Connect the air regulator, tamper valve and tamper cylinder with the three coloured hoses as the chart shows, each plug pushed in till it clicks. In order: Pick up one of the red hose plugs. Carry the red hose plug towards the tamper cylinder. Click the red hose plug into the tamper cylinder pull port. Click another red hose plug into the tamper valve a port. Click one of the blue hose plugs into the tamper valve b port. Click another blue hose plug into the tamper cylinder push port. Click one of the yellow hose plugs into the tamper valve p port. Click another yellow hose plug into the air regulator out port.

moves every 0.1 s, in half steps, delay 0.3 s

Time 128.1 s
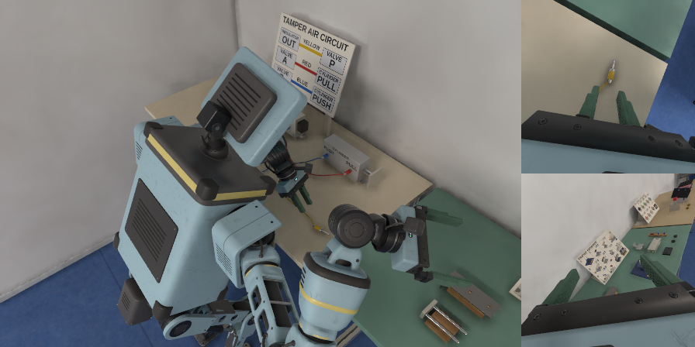C545 R592654349596526489484519403110e511698312 L531748456545583466440500420032e477723544

hold
hold
L509514496
L518532487
L528548479501500498500
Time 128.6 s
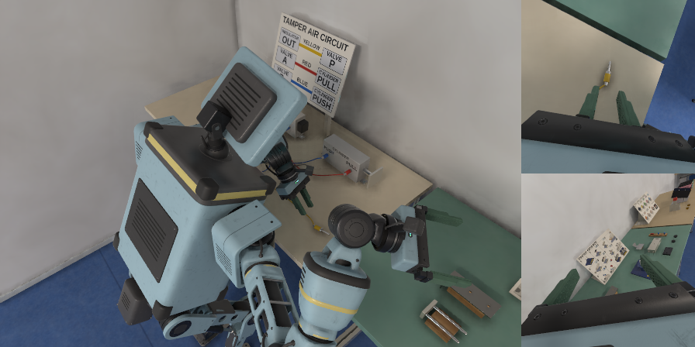C545 R592654349596526490484519403110e511698312 L531748454544583465439500421032e479724542

L534556476
L531554478
L523542483
L516528488
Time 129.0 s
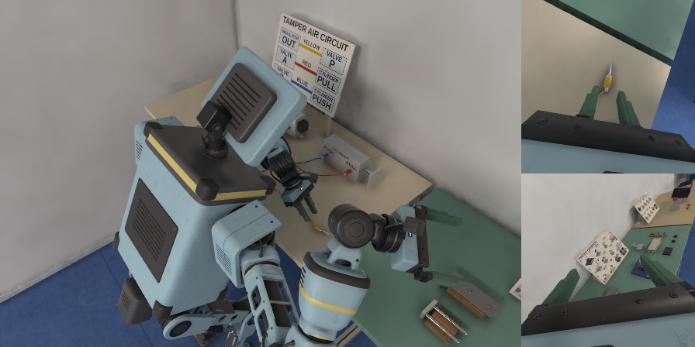C545 R592654349596526489484519403110e511698312 L536756451545582466439500421032e480727540

L509516491
L505508496
hold
hold
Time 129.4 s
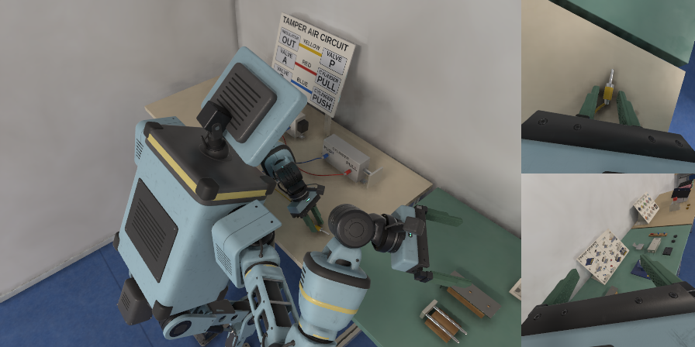C545 R592654349596526489484519403110e511698312 L541764448545582466439500421032e481732534

L499500502500498500468
hold
L500500500500500500500
hold
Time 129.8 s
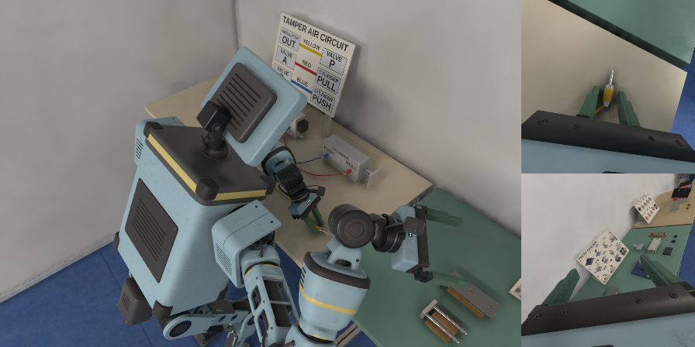C545 R592654349596526490484519403110e511698312 L541765447545582466439500421032e481732534

hold
hold
L500478500500496500500
L500456504500490500500e509470500
L494434519500486500500
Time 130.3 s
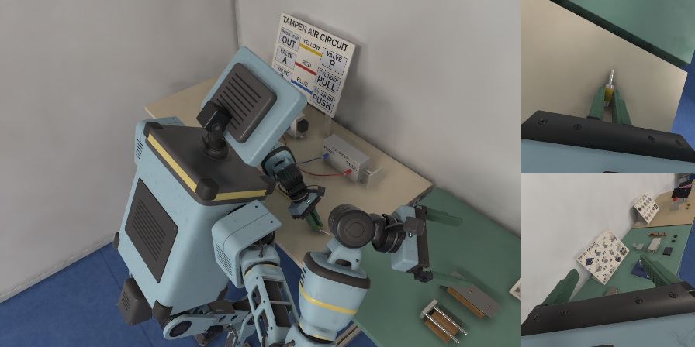C545 R592654349596526490484519403110e511698312 L541765447545582466439500420014e481732534

L484426537500484500500
L469450565500484500500
L457480586500488500500
L451498596499492502500
